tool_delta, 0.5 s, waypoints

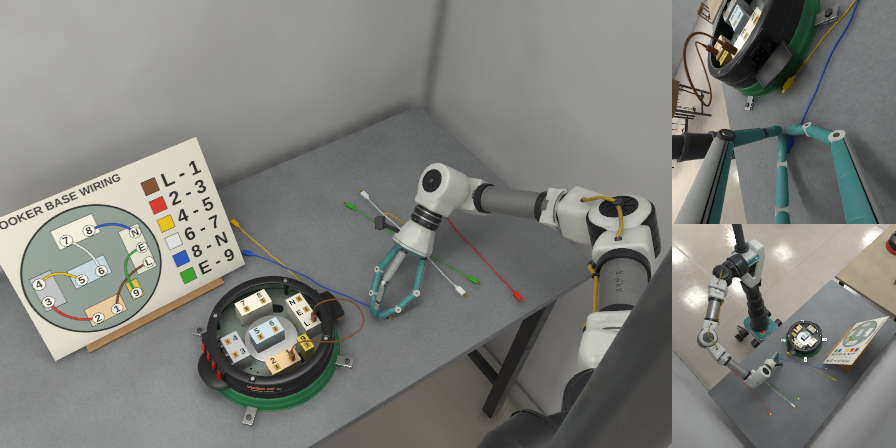R 102 1112 698, -43 70 -57, 42 71 57, 5, tips 0 -10 200, 9 5 200, -7 1 198. Base. Camera 1127, 1 77 64, 100 -1 0

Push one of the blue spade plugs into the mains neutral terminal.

R499481481500500500508t500500500i500500500m494513503 B500500500
